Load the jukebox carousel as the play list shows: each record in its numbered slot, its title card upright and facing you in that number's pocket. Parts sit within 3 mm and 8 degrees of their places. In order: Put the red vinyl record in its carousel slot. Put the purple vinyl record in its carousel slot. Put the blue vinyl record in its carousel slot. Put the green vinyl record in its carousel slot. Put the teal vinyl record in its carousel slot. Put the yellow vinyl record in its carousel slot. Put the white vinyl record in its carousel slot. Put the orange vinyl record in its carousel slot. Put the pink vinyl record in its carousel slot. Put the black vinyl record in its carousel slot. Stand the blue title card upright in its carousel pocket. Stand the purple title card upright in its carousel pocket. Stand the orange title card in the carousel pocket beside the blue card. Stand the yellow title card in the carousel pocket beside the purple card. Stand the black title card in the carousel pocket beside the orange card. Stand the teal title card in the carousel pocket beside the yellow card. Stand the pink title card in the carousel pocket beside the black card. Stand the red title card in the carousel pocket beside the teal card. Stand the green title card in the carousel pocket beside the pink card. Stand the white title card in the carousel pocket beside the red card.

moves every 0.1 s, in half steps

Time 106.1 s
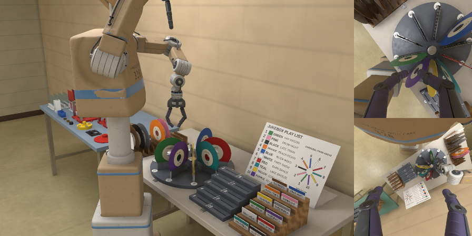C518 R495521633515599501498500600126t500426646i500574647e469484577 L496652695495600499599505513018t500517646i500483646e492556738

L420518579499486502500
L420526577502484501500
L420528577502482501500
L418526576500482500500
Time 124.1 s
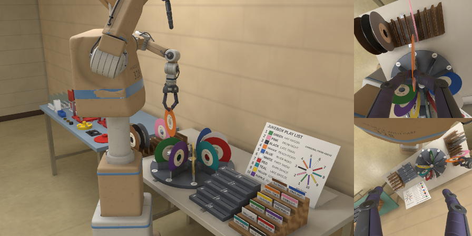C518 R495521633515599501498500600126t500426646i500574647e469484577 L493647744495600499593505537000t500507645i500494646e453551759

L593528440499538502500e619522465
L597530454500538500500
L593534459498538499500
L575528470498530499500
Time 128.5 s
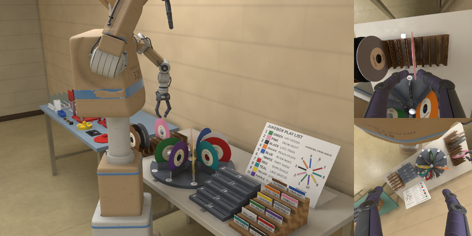C518 R495521633515599501498500600126t500426646i500574647e469485577 L477666777496600498583505556017t500517646i500483647e449554760

L477506518500490500500
L492500504500496500500
hold
hold
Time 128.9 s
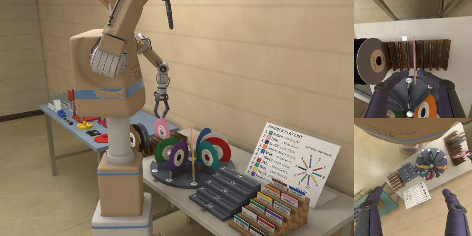C518 R495521632515599501498500600126t500426646i500574647e469485577 L476667779496600497581505559017t500517646i500483647e448554760

L499512497t500496500i500505500
L501528498501500498500
L501532496t500496500i500505500
L499524497t500496500i500505500
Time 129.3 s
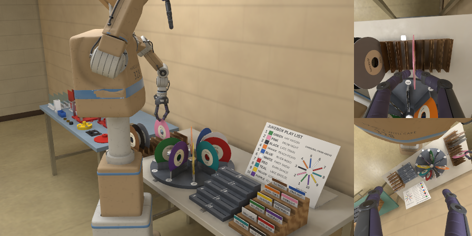C518 R495521633515599501498500600126t500426646i500574647e469485577 L476673779496600497581505559008t500513646i500488647e451558759

L499510497t500496500i500505500
Lt500496500i500505500
Lt500496501i500506500
Lt500496501
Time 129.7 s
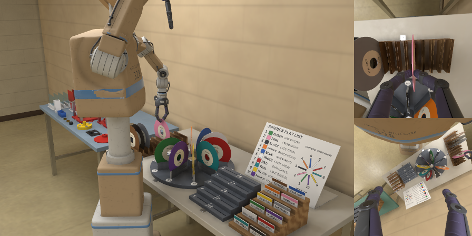C518 R495521632515599501498500600126t500426646i500574647e469485577 L476674779496600497581505559000t500509647i500493647e452559759

Lt500498499i500505498
Lt500492495i500514492
Lt500486492i500522487
Lt500485492i500522487
L497494497t500484492i500522487
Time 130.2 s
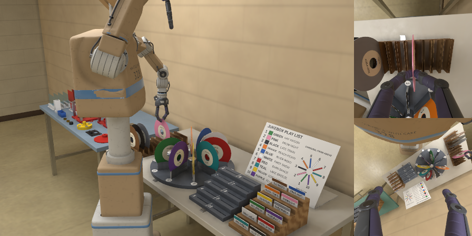C518 R495521633515599501498500600126t500426646i500574647e469485577 L476674779496600497581505559000t500508646i500495646e452559759

L497484497
L499468497
L499446497t500485492
L498426493
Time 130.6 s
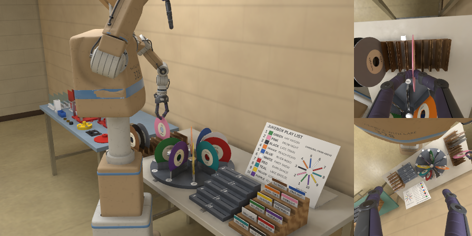C518 R495521633515599501498500600126t500426646i500574647e469485577 L476668779496600498581504559000t500507645i500495646e449555760

L503416472500498500500
L509416448497494501500
L513428420497488501500
L520446401497482501500
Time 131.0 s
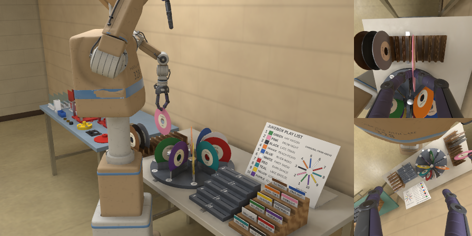C518 R495521632515599501498500600126t500426646i500574647e469485577 L478652770497600497578504562000t500507645i500495646e440547761

L521470389497478501500
L523490385497474501500
L521506385497472501500
L521516385497470501500
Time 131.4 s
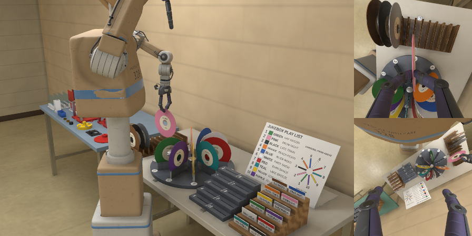C518 R495521632515599501498500600126t500426646i500574647e469485577 L483649747497600497566505575000t500507645i500495646e443548761

L521520385497468501500
L522520387497466501500e575526489
L521518385497464501500
L521516389500464500500
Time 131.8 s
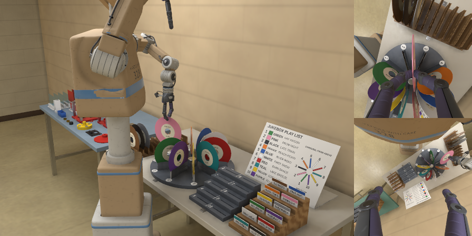C518 R495521633515599501498500600126t500426646i500574647e469484577 L488654724497600495546506588000t500507645i500495646e458554758

L513516409499470502500
L510512438498478499500
L505506464498488499500
hold
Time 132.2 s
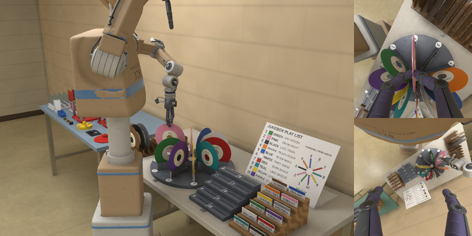C518 R495521632515599501498500600126t500426646i500574647e469484577 L491658710498600494531506595000t500507645i500495646e469560753

hold
hold
L499506497
L501516498501498498500
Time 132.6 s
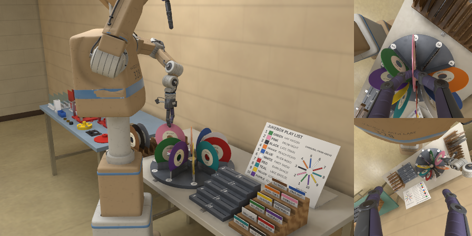C518 R495521633515599501498500600126t500426646i500574647e469484577 L491658710498600494531507595000t500507645i500495646e469560753

L498520499
L498522499
L496528499
L496536499
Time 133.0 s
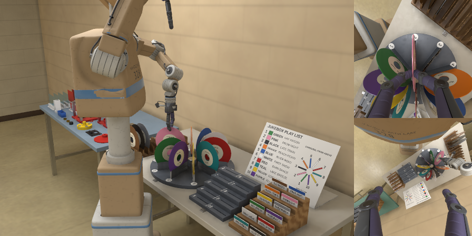C518 R495521633515599501498500600126t500426646i500574647e469484577 L491664710498600494530506595000t500507645i500495646e470563752

L499536497
L499532497
L499518497
hold
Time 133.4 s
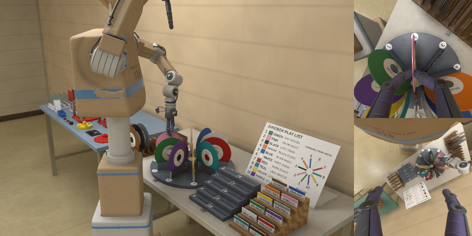C518 R495521633515599501498500600126t500426646i500574647e469484577 L491671710498600494531506595000t500507645i500495646e471567751

hold
hold
L497498497502500501500t500492497i500512495
L497500497t500499500i500501500
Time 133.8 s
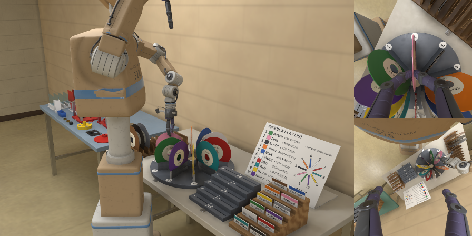C518 R495521633515599501498500600126t500426646i500574647e469484577 L491671710498600495531506595000t500508646i500494646e471567750

Lt500502500i500498500
L498496499t500504500i500496500
L498488499t500510499i500490499
L498474499t500510500i500490500e500482506
